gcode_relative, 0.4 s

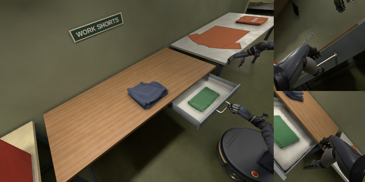R 495 -197 263, 9 3 -100, 94 32 9, 60, tips 15 9 125, 21 85 126, 4 85 125, -12 85 122, -28 87 109. L 312 99 64, 82 -1 -58, -58 1 -82, 40, tips 15 -20 124, 21 -74 125, 4 -74 125, -12 -75 121, -27 -78 109. Base. Camera 194 998 1013, 63 -35 -69, -61 -78 -16

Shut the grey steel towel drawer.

T2 G91 G1 X8.1 Y0.1 Z-5.9 A0.0 B0.0 C0.0 S40.0
